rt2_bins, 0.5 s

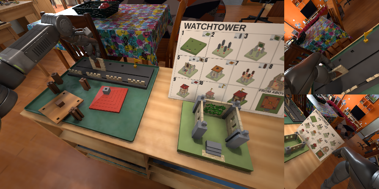R 429 -431 308, 0 0 -100, 98 22 0, 96, tips 15 -12 123, 21 106 124, 4 106 125, -13 107 122, -28 104 102. L 758 367 91, 0 1 -100, -99 13 0, 1, tips 15 -38 124, 24 -53 126, 7 -54 125, -10 -40 60, -21 -39 54. Base. Camera 252 16 418, 65 16 -75, 17 -98 -6

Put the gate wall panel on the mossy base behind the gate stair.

0 128 128 128 128 128 128 0 128 128 128 128 128 128 128 128 128 128 128 128 128 128 128 128 128 133 128 128 128 255 128 128 128 128 128 128 128 128 128 128 127 127 127 127 126 128 128 128
